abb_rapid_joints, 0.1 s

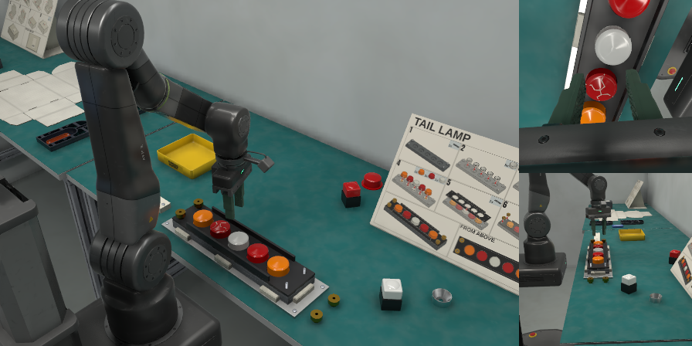R joints -15 11 118 0 51 85, 347 9 135, 0 0 -100, -94 -35 0, 40. Torso joints 410. Base. Camera -335 -735 902, 60 58 -55, 69 -73 -2
MoveAbsJ [-15.1,10.6,118.2,-0.3,51.2,85.0], vmax, fine, tool0;
g_MoveTo 40.1;
Set_torso [410.5];
Set_base [0.0,0.0,0.0];

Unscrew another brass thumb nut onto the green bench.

MoveAbsJ [-24.3,13.0,116.0,0.4,51.0,109.7], vmax, fine, tool0;
Set_base [0.0,0.1,0.0];
